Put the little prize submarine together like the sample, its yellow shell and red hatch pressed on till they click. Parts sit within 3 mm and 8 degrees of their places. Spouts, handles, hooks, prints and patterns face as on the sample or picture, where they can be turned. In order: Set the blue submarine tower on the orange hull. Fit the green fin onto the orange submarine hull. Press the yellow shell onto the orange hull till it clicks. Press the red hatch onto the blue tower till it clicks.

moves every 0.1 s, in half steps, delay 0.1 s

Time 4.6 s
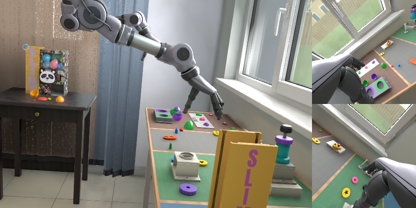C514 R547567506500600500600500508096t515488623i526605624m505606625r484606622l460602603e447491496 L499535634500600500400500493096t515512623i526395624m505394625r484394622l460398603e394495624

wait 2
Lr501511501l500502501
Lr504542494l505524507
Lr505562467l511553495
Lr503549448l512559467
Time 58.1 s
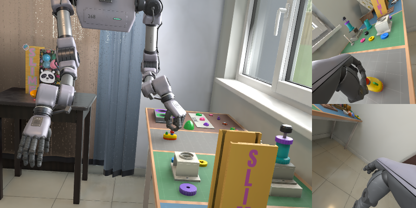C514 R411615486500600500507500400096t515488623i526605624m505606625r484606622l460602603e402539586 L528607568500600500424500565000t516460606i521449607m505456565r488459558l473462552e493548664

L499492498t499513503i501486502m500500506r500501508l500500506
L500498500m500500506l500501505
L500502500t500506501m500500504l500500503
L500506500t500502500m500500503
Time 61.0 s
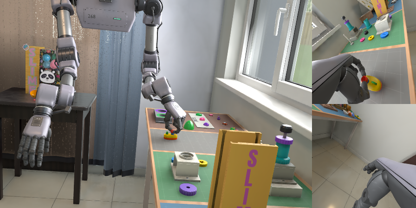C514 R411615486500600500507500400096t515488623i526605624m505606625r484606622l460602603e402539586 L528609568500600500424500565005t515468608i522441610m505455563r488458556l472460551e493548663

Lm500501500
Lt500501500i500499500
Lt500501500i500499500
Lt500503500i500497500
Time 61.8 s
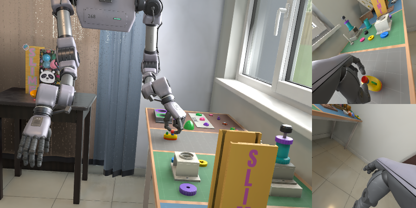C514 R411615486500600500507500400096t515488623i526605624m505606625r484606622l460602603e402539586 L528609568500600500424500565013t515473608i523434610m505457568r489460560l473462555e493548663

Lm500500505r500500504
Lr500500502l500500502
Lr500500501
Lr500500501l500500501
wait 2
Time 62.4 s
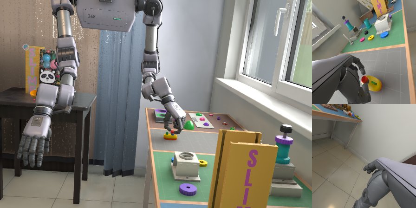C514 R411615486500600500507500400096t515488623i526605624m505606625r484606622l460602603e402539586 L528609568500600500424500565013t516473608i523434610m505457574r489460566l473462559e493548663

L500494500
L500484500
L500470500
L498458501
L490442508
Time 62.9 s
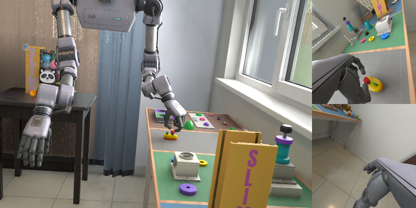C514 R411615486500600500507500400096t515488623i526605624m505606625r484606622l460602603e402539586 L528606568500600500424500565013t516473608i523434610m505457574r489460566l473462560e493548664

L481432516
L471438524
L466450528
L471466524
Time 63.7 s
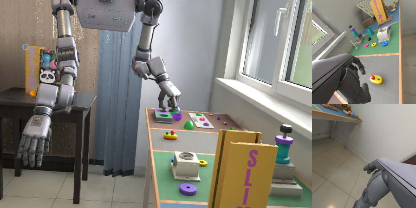C514 R411615486500600500507500400096t515488623i526605624m505606625r484606622l460602603e402539586 L520587575500600500424500565013t516473608i523434610m505457574r489460566l473462560e480545670

hold
hold
hold
hold
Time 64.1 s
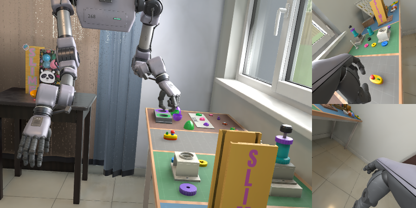C514 R411615486500600500507500400096t515488623i526605624m505606625r484606622l460602603e402539586 L520587575500600500424500565013t516473608i523434610m505457574r489460566l473462560e480545670

hold
hold
hold
hold
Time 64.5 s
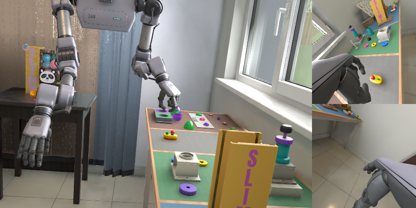C514 R411615486500600500507500400096t515488623i526605624m505606625r484606622l460602603e402539586 L520587575500600500424500565013t516473608i523434610m505457574r489460566l473462560e480545670

done
